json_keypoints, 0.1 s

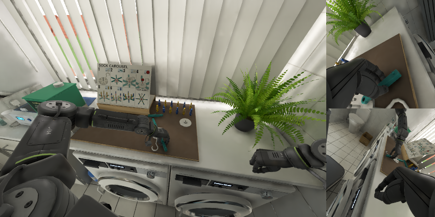R 444 -219 125, 0 0 -100, 0 100 0, 0, tips 12 35 104, 15 44 106, 6 37 57, -8 35 50, -18 33 46. L 467 183 30, 0 -2 -100, -69 73 -2, 9, tips 13 -29 104, 20 -50 105, 5 -50 106, -8 -35 47, -18 -34 43. Base. Head 24 38. Camera 132 35 573, 72 32 -62, 41 -91 0
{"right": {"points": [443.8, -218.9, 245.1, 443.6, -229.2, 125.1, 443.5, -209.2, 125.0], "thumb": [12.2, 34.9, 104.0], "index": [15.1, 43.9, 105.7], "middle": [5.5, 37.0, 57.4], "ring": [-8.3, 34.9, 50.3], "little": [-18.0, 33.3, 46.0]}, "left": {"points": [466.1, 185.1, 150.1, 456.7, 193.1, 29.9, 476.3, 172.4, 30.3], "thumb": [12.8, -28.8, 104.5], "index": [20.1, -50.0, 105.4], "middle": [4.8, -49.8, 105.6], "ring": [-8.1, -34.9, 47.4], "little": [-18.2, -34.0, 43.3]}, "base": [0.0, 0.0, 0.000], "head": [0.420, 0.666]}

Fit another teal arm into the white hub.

{"right": {"points": [443.7, -218.9, 245.1, 443.6, -229.2, 125.1, 443.5, -209.2, 125.1], "thumb": [12.5, 38.1, 103.0], "index": [14.8, 40.2, 104.5], "middle": [5.5, 37.0, 57.5], "ring": [-8.4, 35.1, 50.1], "little": [-17.1, 33.3, 46.4]}, "left": {"points": [465.8, 185.6, 143.5, 459.4, 190.5, 23.4, 473.2, 176.0, 23.7], "thumb": [14.8, -50.8, 95.4], "index": [18.1, -38.0, 100.4], "middle": [4.6, -38.2, 100.1], "ring": [-8.2, -35.0, 47.1], "little": [-18.1, -35.0, 42.3]}, "base": [0.0, -0.1, 0.000]}
